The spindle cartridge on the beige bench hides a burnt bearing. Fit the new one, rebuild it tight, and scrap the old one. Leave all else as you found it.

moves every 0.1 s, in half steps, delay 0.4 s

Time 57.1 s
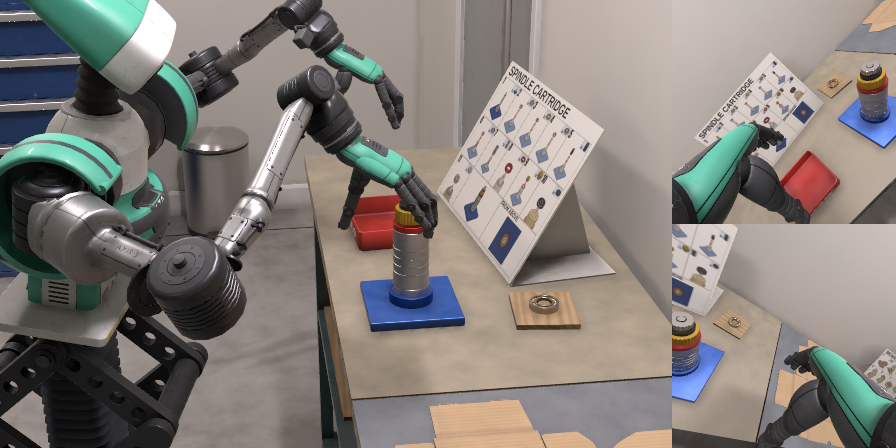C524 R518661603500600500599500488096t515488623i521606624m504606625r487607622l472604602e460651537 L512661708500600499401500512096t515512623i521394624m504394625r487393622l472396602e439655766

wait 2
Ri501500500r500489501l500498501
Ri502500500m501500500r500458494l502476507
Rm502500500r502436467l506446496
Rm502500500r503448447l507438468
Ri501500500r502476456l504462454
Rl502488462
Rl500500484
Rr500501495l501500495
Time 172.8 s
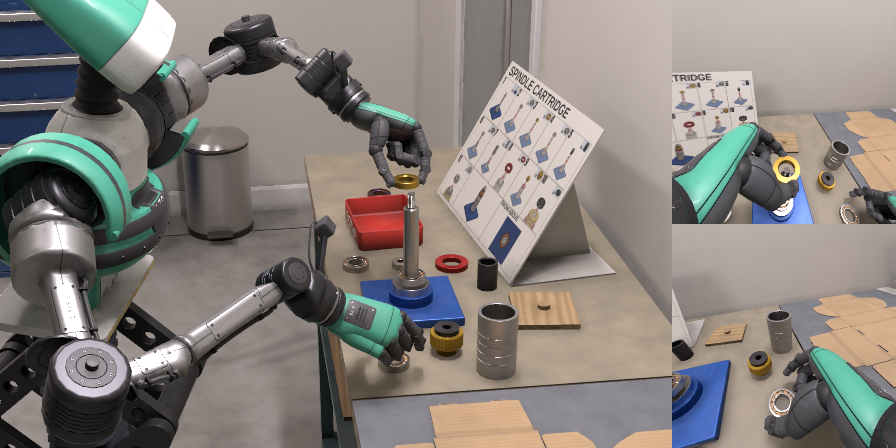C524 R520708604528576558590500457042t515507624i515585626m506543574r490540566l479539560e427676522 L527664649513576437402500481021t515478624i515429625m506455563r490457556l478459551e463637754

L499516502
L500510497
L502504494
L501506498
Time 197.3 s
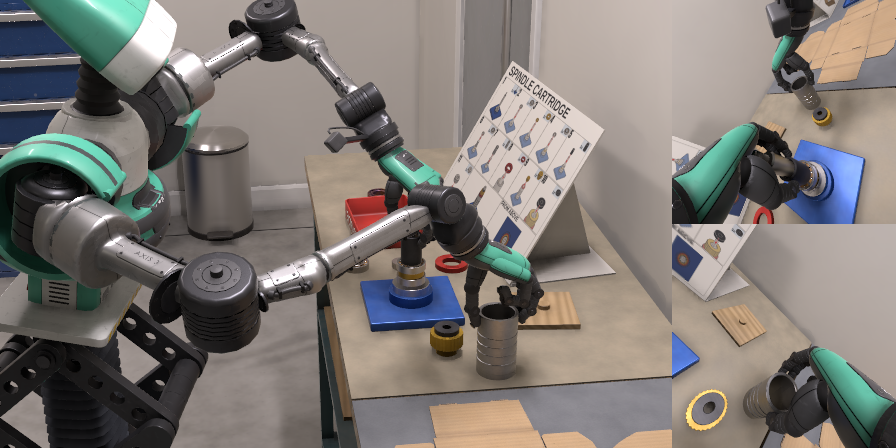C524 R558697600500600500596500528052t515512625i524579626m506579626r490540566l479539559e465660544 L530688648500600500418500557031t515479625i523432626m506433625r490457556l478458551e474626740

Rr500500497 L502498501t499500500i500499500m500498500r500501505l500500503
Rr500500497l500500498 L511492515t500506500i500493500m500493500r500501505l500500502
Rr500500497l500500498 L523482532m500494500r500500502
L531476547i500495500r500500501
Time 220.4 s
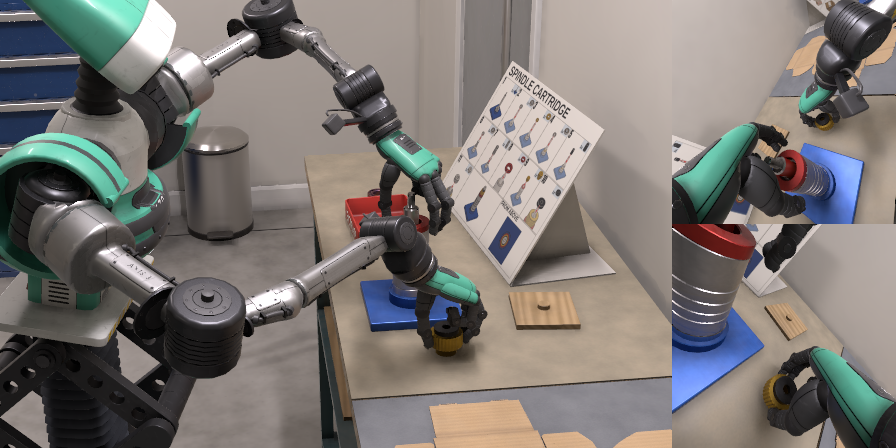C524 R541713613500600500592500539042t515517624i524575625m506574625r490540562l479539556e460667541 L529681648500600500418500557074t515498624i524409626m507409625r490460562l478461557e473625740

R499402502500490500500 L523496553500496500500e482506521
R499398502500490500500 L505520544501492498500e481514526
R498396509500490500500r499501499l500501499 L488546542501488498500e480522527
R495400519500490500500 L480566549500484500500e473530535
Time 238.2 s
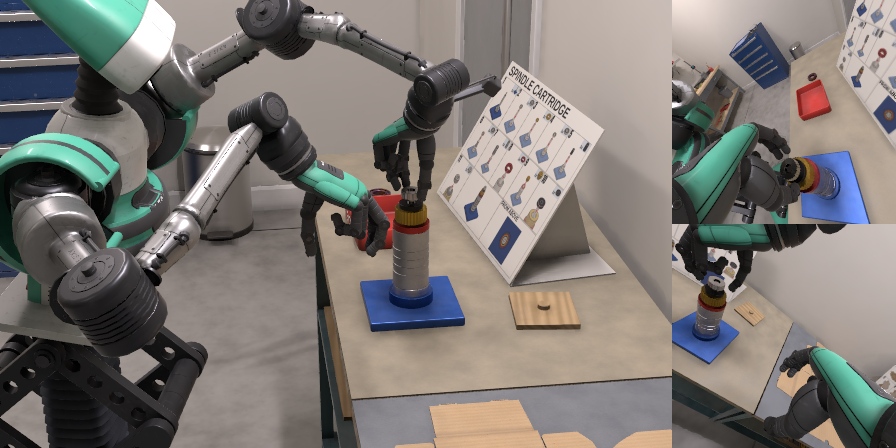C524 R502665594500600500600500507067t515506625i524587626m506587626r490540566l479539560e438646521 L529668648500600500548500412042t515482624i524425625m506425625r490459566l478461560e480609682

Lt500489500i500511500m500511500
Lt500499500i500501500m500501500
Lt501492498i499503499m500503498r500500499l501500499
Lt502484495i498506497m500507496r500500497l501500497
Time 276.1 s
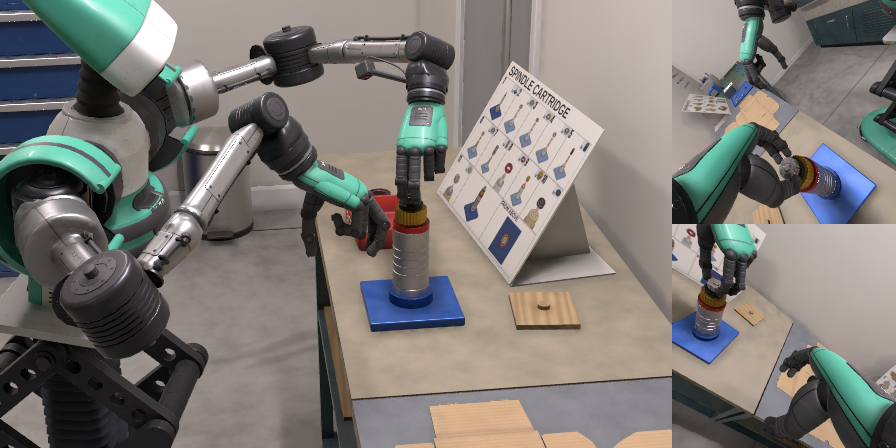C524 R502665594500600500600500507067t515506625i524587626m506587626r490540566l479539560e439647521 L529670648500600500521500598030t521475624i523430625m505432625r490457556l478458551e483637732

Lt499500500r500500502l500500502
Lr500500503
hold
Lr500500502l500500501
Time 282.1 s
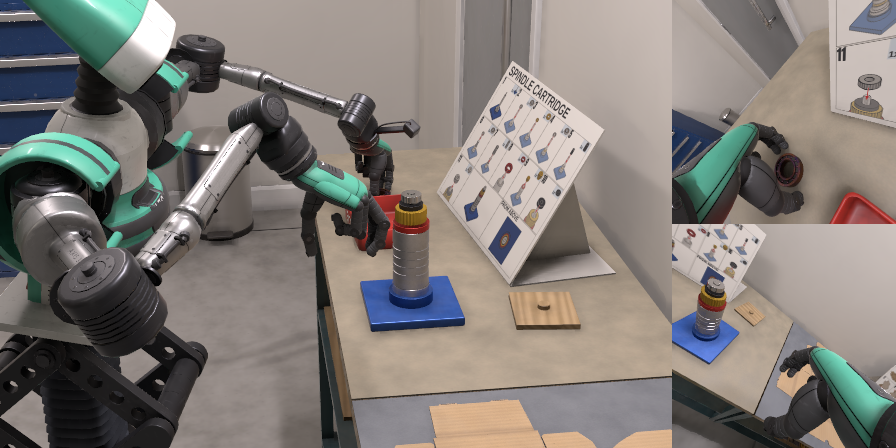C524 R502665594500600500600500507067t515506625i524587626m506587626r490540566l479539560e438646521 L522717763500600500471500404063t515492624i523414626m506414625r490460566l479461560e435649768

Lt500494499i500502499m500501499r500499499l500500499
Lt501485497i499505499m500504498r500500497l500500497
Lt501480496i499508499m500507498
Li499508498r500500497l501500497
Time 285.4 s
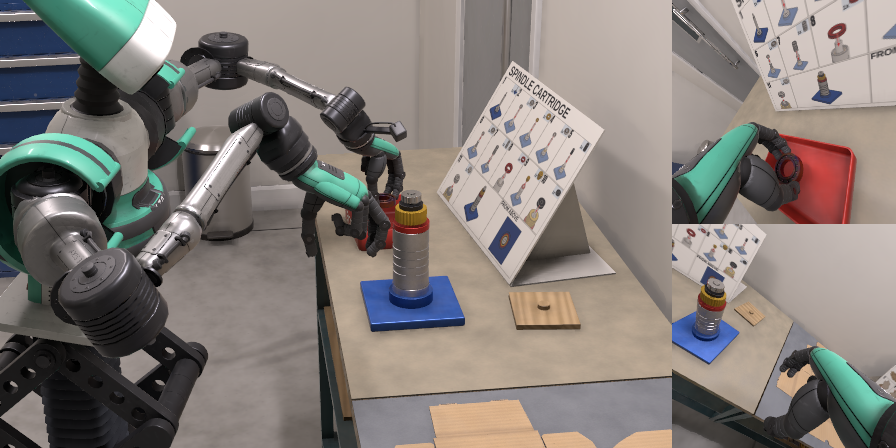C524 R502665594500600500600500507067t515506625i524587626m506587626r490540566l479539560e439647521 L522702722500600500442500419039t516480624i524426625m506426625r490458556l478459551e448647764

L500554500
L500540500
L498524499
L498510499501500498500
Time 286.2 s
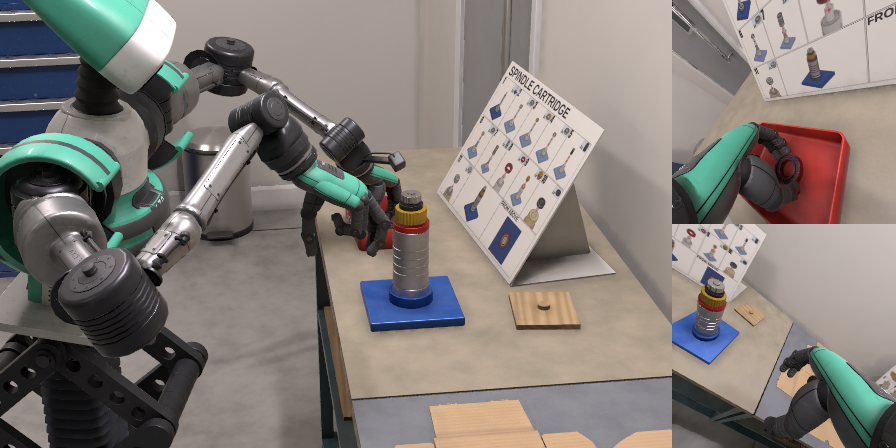C524 R502665594500600500600500507067t515506625i524587626m506587626r490540566l479539560e439647521 L521716722500600500442500418039t516480624i524426625m506426625r490458556l478459551e449649763

L499504502t500495499i499503499m500503499
L499502502t500501500i500499500m500499500
Lt500501500i500499500
L498500499t500501500i500498500m500498500
Lt500502500i500497500m500497500
Lt500506500i500494500m500494500r500501501l500501501
Lt499509500i500492500m500492500r500503503l500501504
Lt499509500i500492500m501494500r500501506l500501503
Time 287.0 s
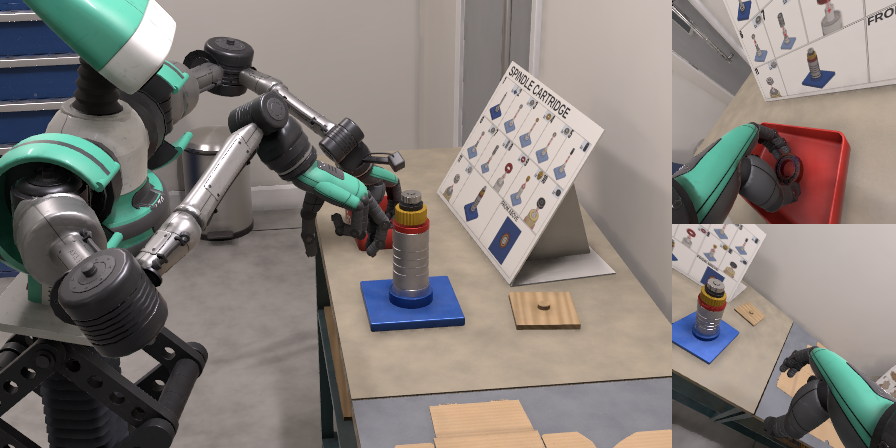C524 R502665594500600500600500507067t515506625i524587626m506587626r490540566l479539560e439647521 L521716722500600500442500419042t516482624i524425625m506425625r490458556l478459551e449650763

Lt499505500m501496500r500501505l501501506
Lt500500501i499500500
L500498500t500498500i500502500r500500502l501501504
L500480500r500500504
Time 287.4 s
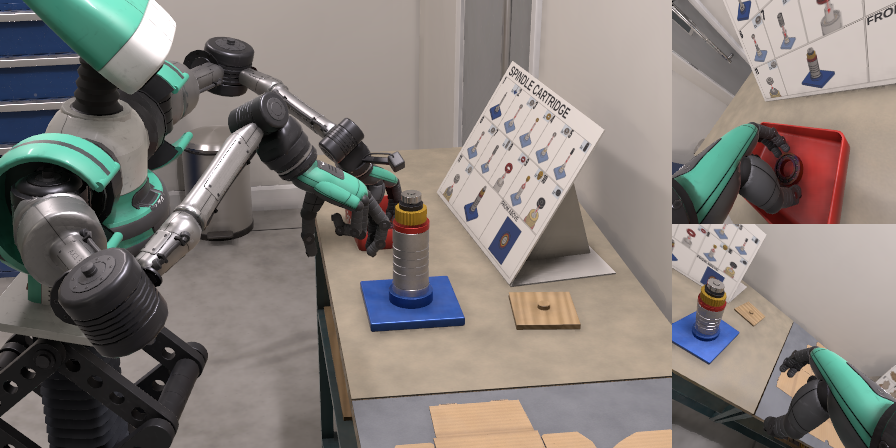C524 R502665593500600500600500507067t515506625i524587626m506587626r490540566l479539560e439647521 L521716722500600500442500419053t516487624i524419625m506419625r490459557l478459552e449650763

L500456500t500494500i500502500m500503500r500500503
L499432502t501486499i499506500m500508499r500499499l500500498
L498416499t500501500i500501500m500501500r500500501l500500501
L498406499t500504500i500499500l500500501
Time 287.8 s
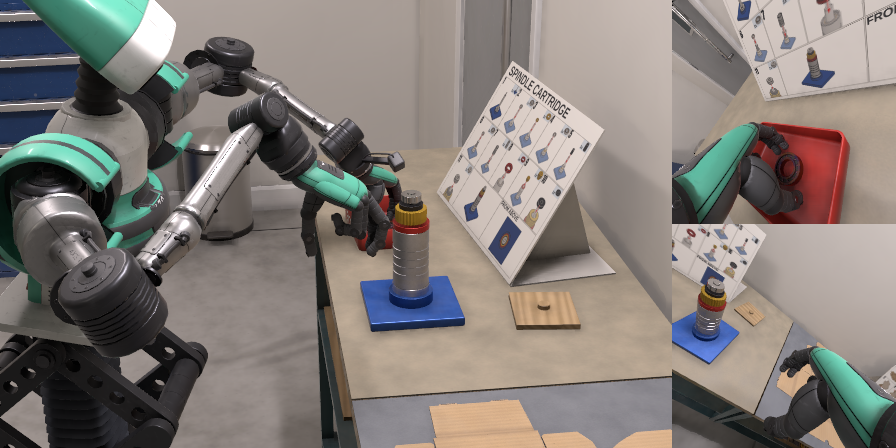C524 R502665594500600500600500507067t515506625i524587626m506587626r490540566l479539560e439647521 L521716722500600500442500419061t515491625i524415625m506416625r490460562l479460558e449650763

L500404500
L500410500
L500418500499500502500
L500436500
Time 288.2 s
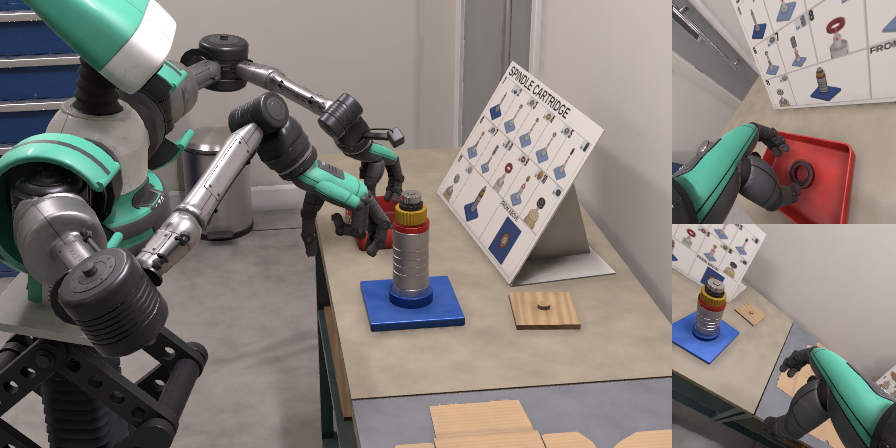C524 R502665594500600500600500507067t515506625i524587626m506587626r490540566l479539560e439647521 L521702722500600500442500418046t515481624i523420625m507421625r490460564l479461558e447647764

L500456500e504486498
L498478499e503488500
hold
hold
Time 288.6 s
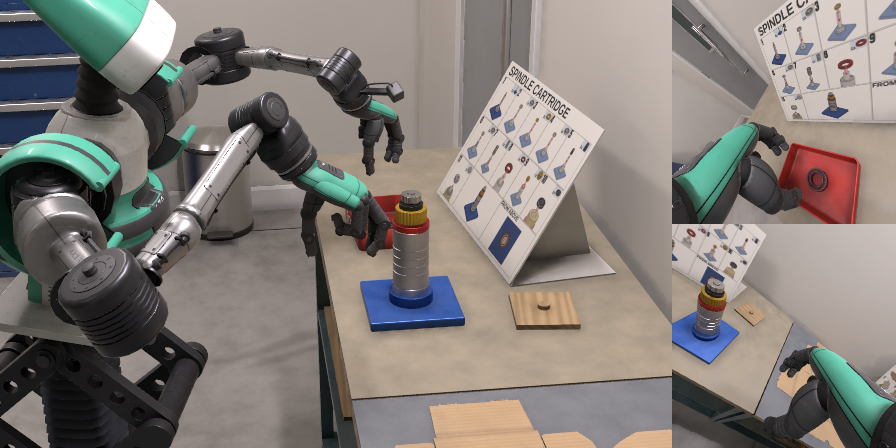C524 R502665594500600500600500507067t515506625i524587626m506587626r490540566l479539560e439647521 L521683722500600500442500418056t515489624i524417625m507417625r490460566l479461560e448644764

hold
hold
hold
hold
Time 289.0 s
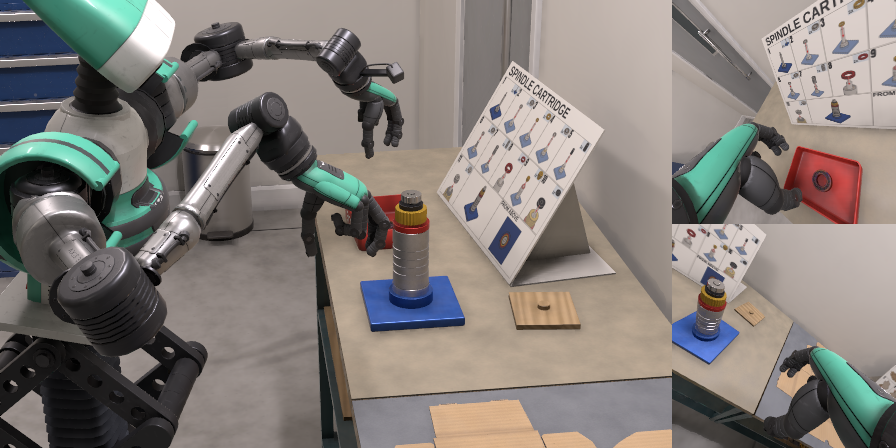C524 R502665594500600500600500507067t515506625i524587626m506587626r490540566l479539560e438646521 L521677722500600500442500418056t515489624i524417625m507417625r490460566l479461560e448642763

hold
hold
hold
hold
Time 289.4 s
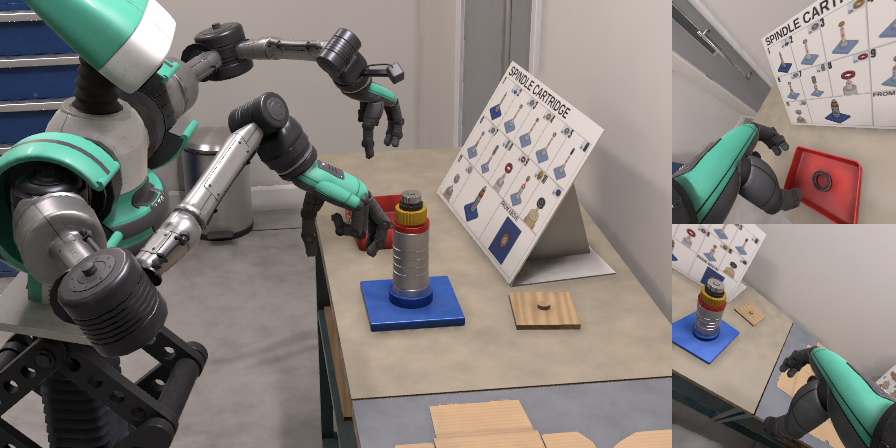C524 R502665594500600500600500507067t515506625i524587626m506587626r490540566l479539560e438646521 L521677722500600500442500418056t515489624i524417625m507417625r490460566l479461560e448642763

hold
hold
hold
hold
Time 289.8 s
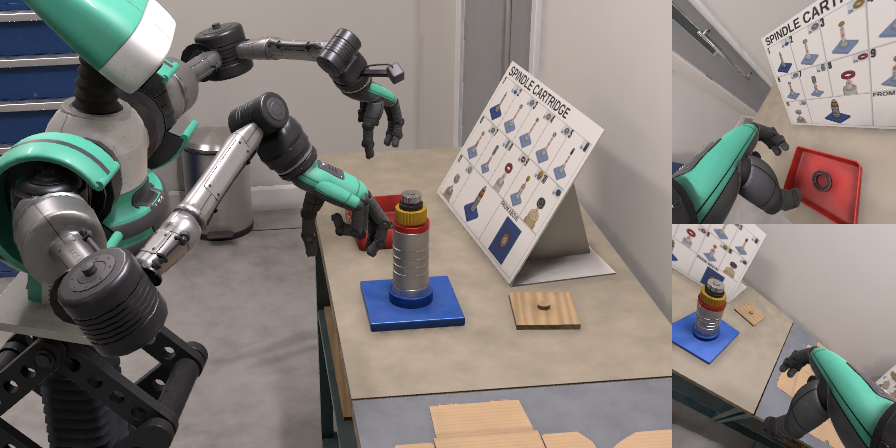C524 R502665594500600500600500507067t515506625i524587626m506587626r490540566l479539560e438646521 L521677722500600500442500418056t515489624i524417625m507417625r490460566l479461560e448642763

hold
L500498500
done
